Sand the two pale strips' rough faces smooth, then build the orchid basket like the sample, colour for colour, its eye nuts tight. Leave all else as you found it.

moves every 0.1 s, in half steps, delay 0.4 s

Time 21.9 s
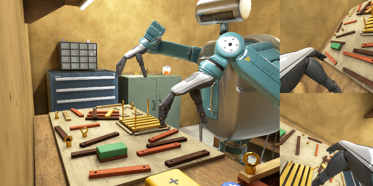C511 R492522480500600500400500492096t515488623i521606624m504606625e519485554 L532544388500600500600500508096t515512623i521394624m504394625e610538365

hold
B501496503
B502486510
B504473520
B506461530
B508451537
B510444542
B511441545
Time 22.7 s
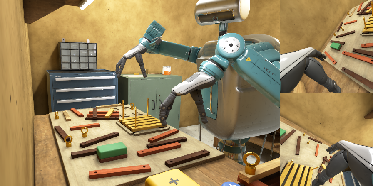C511 R492522480500600500400500490096t515488623i521606624m504606625e517485555 L534545390500600500600500510096t515512623i521394624m504394625e611538368

B511441546
B510444543
B508450538
B507459532
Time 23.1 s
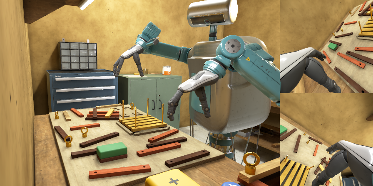C511 R488522488500600500402500479096t515488623i521606624m504606625e506485564 L540544403500600500598500521096t515512623i521394624m504394625e619539388

B505470523
B503483513
hold
hold
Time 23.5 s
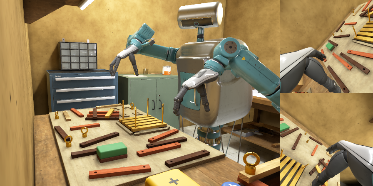C511 R483522495500600500406500467096t515488623i521606624m504606625e490485573 L546544417500600500594500533096t515512623i521394624m504394625e626539413

hold
hold
hold
hold
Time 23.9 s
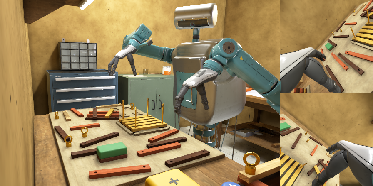C511 R481522497500600500407500463096t515488623i521606624m504606625e484485576 L547544421500600500593500537096t515512623i521394624m504394625e628538422

hold
R482488517500494500500t500504501i500496501m500496500 L479500485500502500500t500496501i500504501m500504500
R460480534500486500500t500510501i500490501m500490500 L454498469500506500500t500490501i500510501m500510500
R431486554500478500500t500511501i500488501m500488500 L428484455500510500500t500489501i500512501m500512500
R416498567500472500500t500513500i500488500m500488500 L417470449500512500500t500487500i500512500m500512500
